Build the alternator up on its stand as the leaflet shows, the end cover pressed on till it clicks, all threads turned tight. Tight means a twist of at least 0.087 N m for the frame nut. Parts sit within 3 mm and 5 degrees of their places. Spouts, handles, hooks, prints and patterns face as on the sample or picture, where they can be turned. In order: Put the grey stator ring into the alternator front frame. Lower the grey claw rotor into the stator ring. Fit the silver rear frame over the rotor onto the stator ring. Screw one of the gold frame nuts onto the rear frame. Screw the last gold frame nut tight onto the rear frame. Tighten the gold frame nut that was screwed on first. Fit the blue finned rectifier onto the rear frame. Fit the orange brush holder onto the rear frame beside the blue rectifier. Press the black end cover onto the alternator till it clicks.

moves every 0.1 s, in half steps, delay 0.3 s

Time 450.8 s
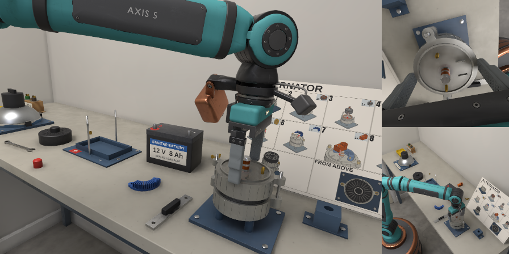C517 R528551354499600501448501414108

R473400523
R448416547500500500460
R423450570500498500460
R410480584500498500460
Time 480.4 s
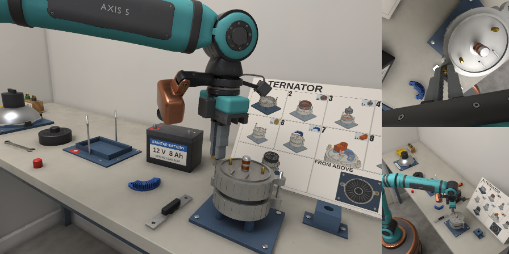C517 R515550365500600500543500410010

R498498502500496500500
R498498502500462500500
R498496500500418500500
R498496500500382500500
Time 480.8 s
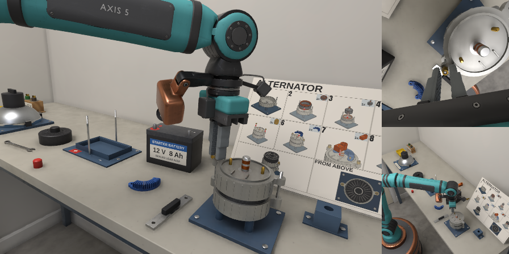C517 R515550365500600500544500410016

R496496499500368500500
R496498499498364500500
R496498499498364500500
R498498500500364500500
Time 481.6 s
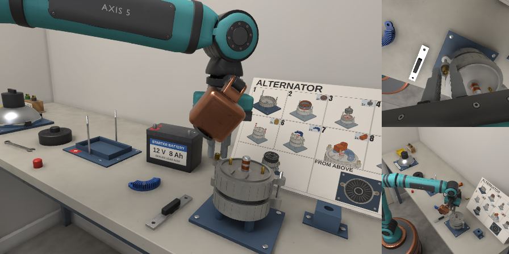C517 R515550365499600500596501529016

R498498500500364500500
R498498500500364500500
R498498500500364500500
R496496499500364500500
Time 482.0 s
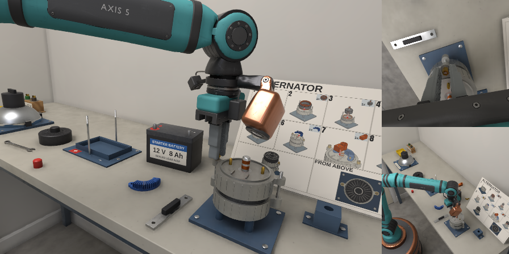C517 R515550365500600500542500591016

R496496499500362498500
R498496500502362500500
R498498500502364500500
R498498500500364500500
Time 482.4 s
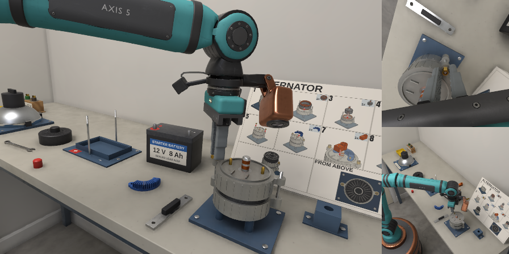C517 R515550365500600499462500592016

R496498501500364500500
R496496501500362500500
R498496500500364500500
R498498500502364500500
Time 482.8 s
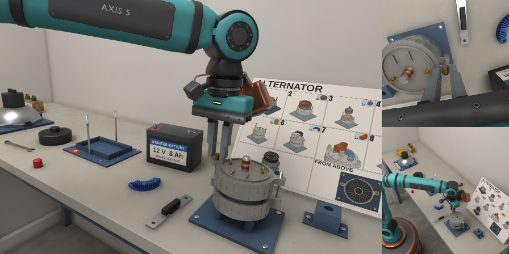C517 R515550365500600500406500534016

R498498500500364500500
R498498500500364500500
R498496500500392500500
R496496499500436500500
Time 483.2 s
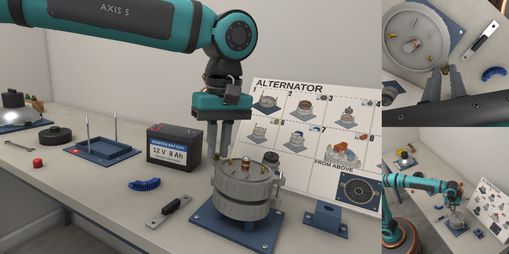C517 R515550365500600500411500454016

hold
hold
hold
R498498502500500500484
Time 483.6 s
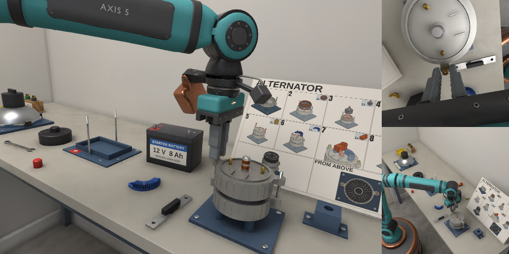C517 R515550365500600500444500417016

hold
hold
hold
R498498500500502500500
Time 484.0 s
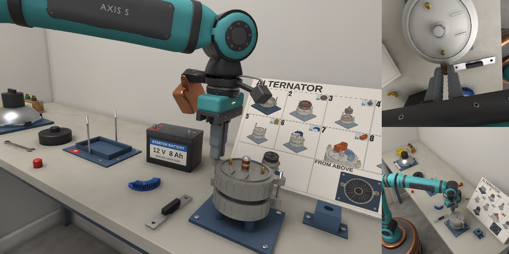C517 R515550365500600500444500417009

R498498500500530500500
R498498500500574500500
R498498500500612500500
R498498500500630500500
R498498500500636500500
R498498500500636500500
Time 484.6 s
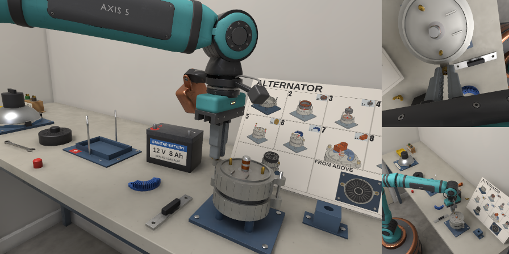C517 R515550365500600500425500434009

R496498499500636498500
R496498499500636498500
R496498499500638498500
R496498499500638500500
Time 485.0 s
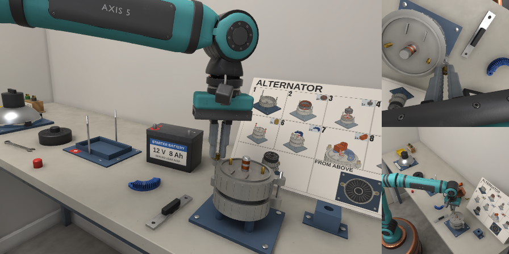C517 R515550365499600500401499510009

R496498499500636500500
R496498499500636500500
R496498499500636500500
R496498499500636500500
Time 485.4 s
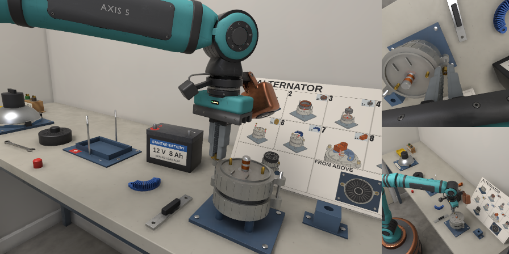C517 R515550365500600500441500581009

R496498499500636500500
R496498499500636502500
R496498499500638502500
R496498499500638502500
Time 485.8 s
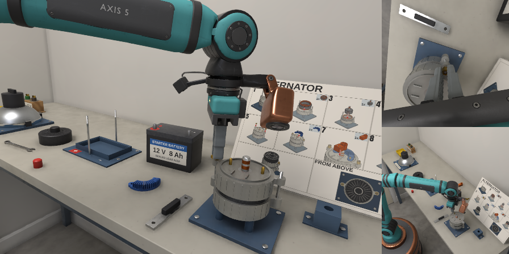C517 R515550365501600500519500598009

R496498501500636500500
R496498501500636500500
R496498501500636500500
R496498501500638502500
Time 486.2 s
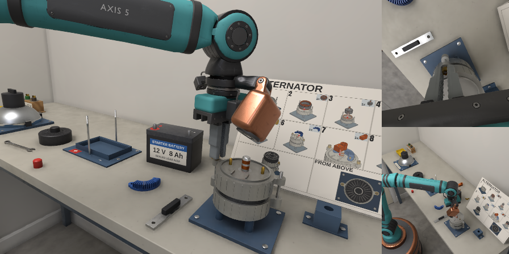C517 R515550365500600500586500552009

R496498501500636502500
R498498500500636500500
R498498500500636500500
R498498500502616500500
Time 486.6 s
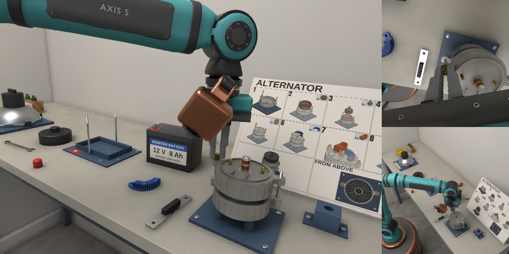C517 R515550364500600500596500472009

R498498502502572500500
R498498502500532500500
R498498502500508500500
hold
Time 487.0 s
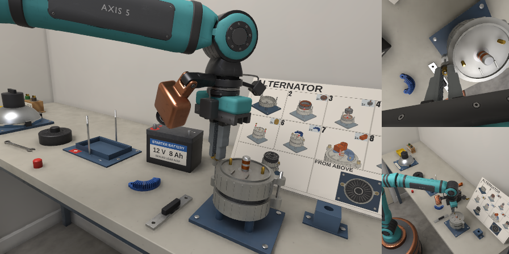C517 R515550365500600500550500413009

hold
R498498500500500500510
R498498500500500500507
hold
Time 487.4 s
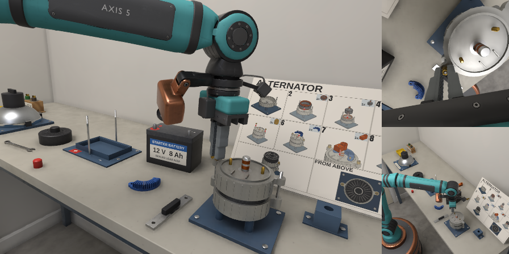C517 R515550365500600500543500410009

hold
R496488499500494498500
R496474501500486498500
R496456501500466500500
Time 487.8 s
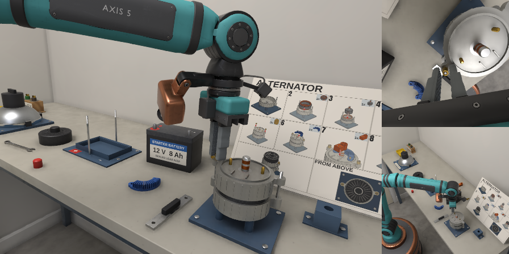C517 R515550365499600500543500410016

R497442505500438500500
R497442514500410500500
R495456527500390500500
R494472542500380500500
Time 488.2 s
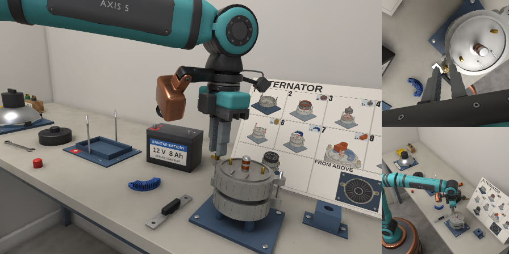C517 R515546365500600500554500416016

R492486549500376500500
R491490553500376500500
R491494553500376500500
R493494554500374500510
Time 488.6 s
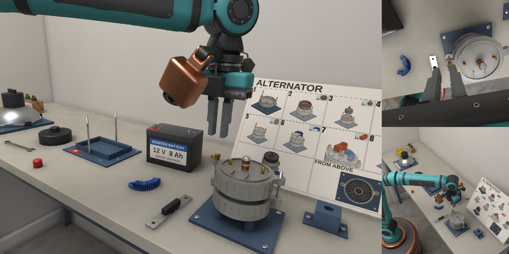C517 R515539370500600500594500466016

R493494554500374500500
R493492554500374498500
R491492553502376498500
R491492553502376500500
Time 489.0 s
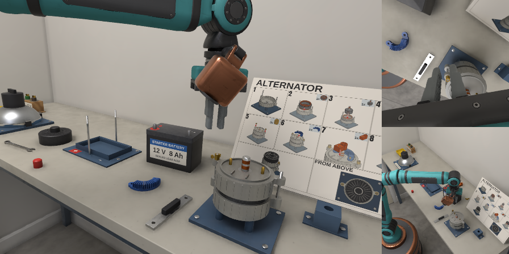C517 R514538379499600499591501540026

R491492553500376500500
R493494554500374500500
R491492553500374500500
R492492551502374500500
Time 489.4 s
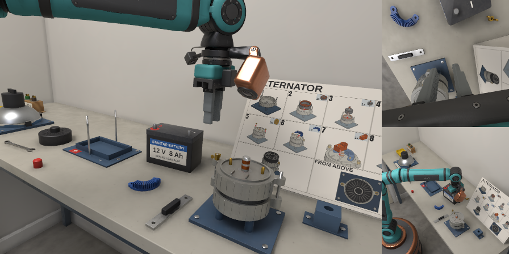C517 R513537389500600500538500592026

R491492553502376500500
R491494553502376500500
R493494554500376500500
R495498554500374500500
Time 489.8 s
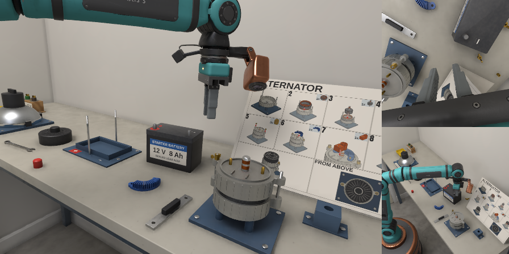C517 R512536398500600499464501593026

R497502556498374502500
R498508559496376501500
R502516562494376501500
R506526562492376500500
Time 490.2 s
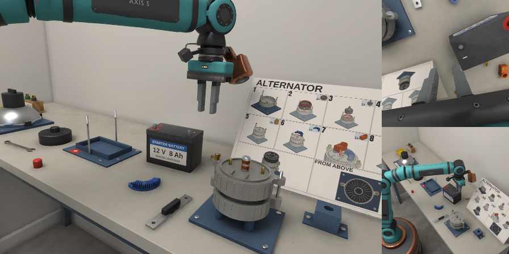C517 R511536407500600499409500542026

R511534565488376498500
R517544571485376493500
R524554576484376487500
R527562581487376483500
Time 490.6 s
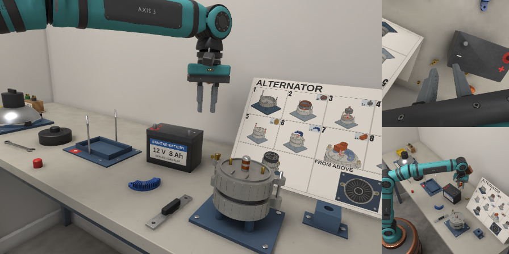C517 R512540418502600495405500468026

R532570584488378479500
R537576583493382476500
R543576582497388475500
R550572567500406478500
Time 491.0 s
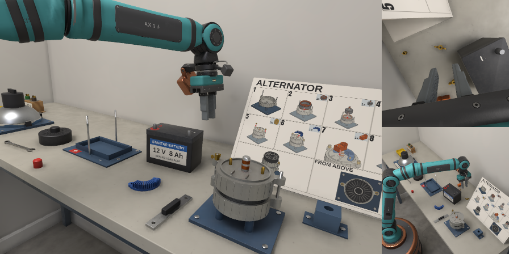C517 R516550432515599492453500412026

R562564549501430484500
R570558526502454488500
R578550507501476494500
R575542494503488496500
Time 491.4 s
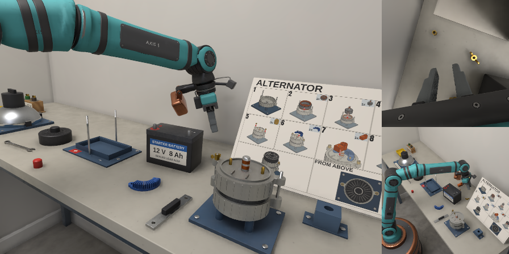C517 R524563445530595504515500401026

R565532493
R544522493
R524510494
hold
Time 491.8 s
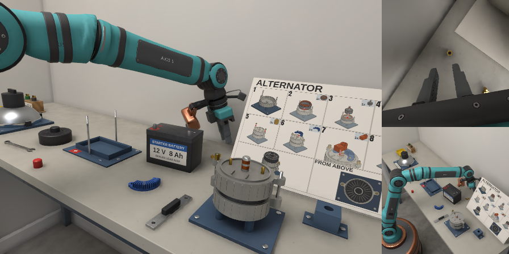C517 R538572447532594510530500405026

hold
R498496500
hold
hold
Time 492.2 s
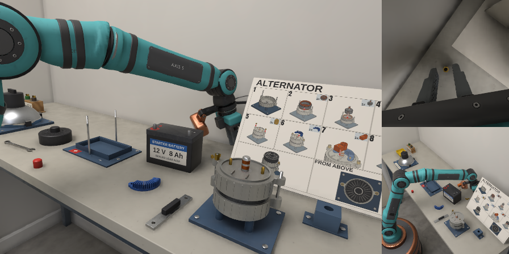C517 R542575447532594511531500405026

R498506500
R498512500500498500500
R498518500
R498516500
R498510500500498500500
R498504500
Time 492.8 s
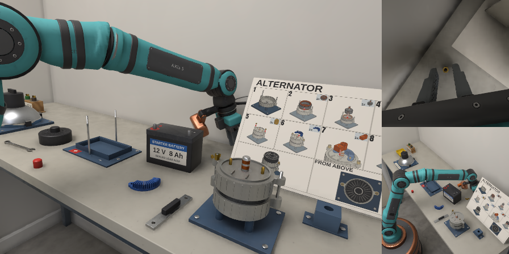C517 R542576447532594511531500405026

hold
hold
R498496500500500500474
hold
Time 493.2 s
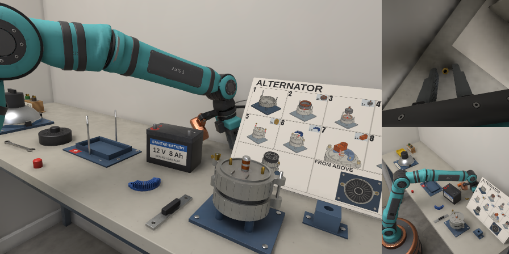C517 R542578447532594511532500405026

hold
R498498500
hold
hold
